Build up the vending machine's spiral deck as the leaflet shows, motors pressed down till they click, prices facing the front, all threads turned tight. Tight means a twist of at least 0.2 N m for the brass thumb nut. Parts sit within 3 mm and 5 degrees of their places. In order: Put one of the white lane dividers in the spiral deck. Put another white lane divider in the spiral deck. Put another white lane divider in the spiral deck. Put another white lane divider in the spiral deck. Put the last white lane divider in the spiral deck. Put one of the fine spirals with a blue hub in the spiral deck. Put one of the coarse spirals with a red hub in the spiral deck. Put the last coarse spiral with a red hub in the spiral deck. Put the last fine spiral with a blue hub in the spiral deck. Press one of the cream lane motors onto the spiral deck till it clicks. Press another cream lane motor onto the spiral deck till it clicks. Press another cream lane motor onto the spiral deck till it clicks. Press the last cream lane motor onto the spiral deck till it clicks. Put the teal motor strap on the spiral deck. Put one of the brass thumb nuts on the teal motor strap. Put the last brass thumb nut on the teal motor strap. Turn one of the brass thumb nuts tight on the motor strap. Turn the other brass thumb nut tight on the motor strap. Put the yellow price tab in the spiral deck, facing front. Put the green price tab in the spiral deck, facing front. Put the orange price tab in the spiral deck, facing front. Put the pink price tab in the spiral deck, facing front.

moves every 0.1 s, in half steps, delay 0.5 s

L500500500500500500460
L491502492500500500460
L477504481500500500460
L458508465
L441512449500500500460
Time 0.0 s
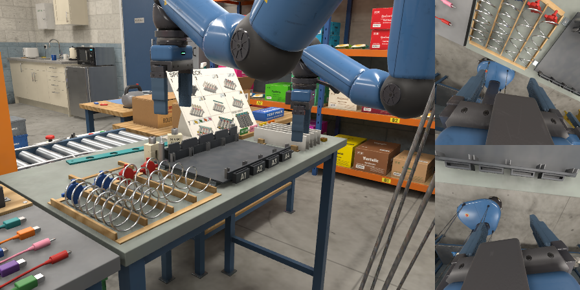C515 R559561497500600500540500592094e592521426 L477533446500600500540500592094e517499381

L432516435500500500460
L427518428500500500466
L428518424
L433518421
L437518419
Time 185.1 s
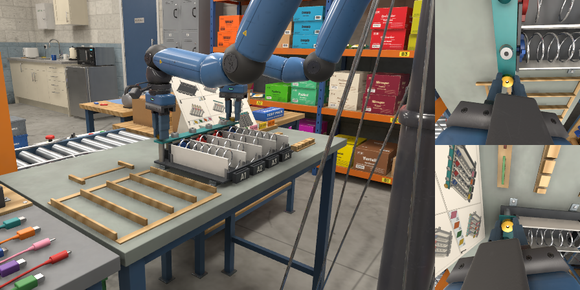C515 R516568587500600499581499442024e580515540 L459568518501600500549500413024e516509462

R502498498500600500500 L498500500500576502500
R502498498500564500500 L498500500500548502500
L498500500500518500500
hold
hold
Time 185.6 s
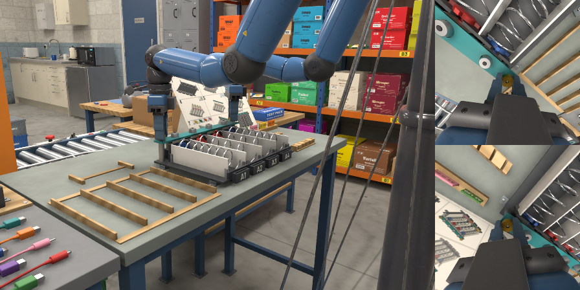C515 R516568587499600499494499400024e581515540 L459568518501600500472500404024e516509462

R502498498500500500510 L498500500500498502510
hold
hold
hold
L498500500500500500500
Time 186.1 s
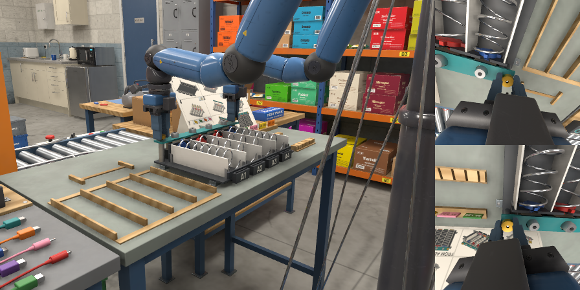C515 R516568587499600500457499410024e581515540 L459568518501600500445500416024e516509462

hold
R500500500500492500500 L500498500500492500500
R500498500500454500500 L502498500500454500500
R500498500500412500500 L502498500500412500500
R500500500500392500500 L502500500500394500500
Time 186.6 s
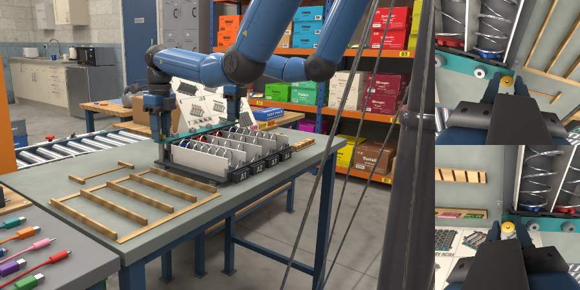C515 R517568587499600500457499410034e581515539 L459568518500600500445500416034e516509462

R500500500500390500500 L500500500500390500500
R500498500500390500500 L500500500500388500500
R500498500500390500500 L500500500500388500500
R500500500500390500500 L500500500500390500500
R500500498500390500500 L500498498500390500500
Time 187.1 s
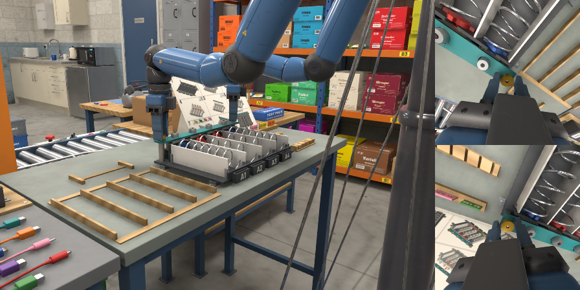C515 R517568587500600499511499401034e581515540 L459568518500600500497500400034e516509462

R500500498500388500500 L500498498500390500500
R502500500500388500500 L500500500500390500500
R502500500500390500500 L500500500500390500500
R500498500500390500500 L500498500500390500500
R500498500500390500500 L502500500500390500500
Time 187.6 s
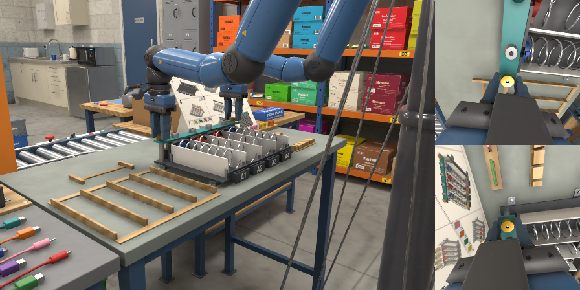C515 R517568587500600499591500459034e580515540 L459568518500600500585500447034e516509462

R500500500500390500500 L502500500500388500500
R500500500500390500500 L500500500500390500500
R500500500500390500500 L500498500500390500500
R500498500500388500500 L500498500500390500500
R500500500500390500500 L500500500500390500500
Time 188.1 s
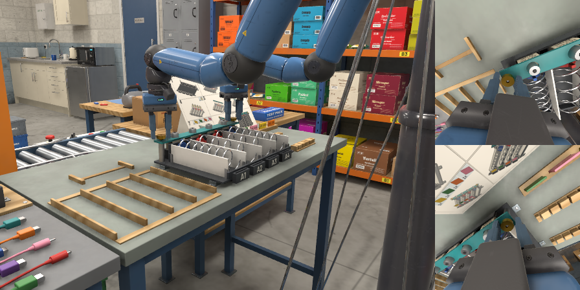C515 R517567587500600500581500558034e580515540 L459568518500600500588500547034e516509462

R500500500500390500500 L500500500502390500500
R502500498500390500500 L500498500502390500500
R502498498500390500500 L500500498500388500500
R500498500500390500500 L500500498500388500500
R500500500500388500500 L500500500500390500500
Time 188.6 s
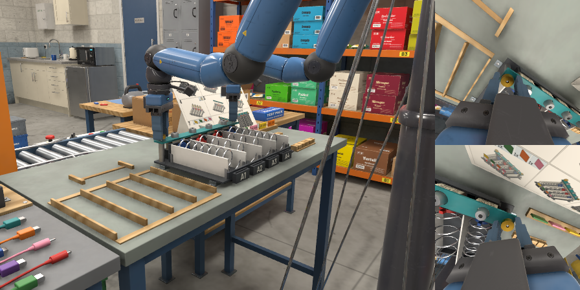C515 R517568587500600500490500600034e580515540 L459568518500600500504500600034e516509462

R500500500502388500500 L500500500500390500500
R500500500502390500500 L500498500500390500500
R500500500500390500500 L502498500500390500500
R500500500500390500500 L502498500500390500500
R500498500500398500500 L500500498500398500500
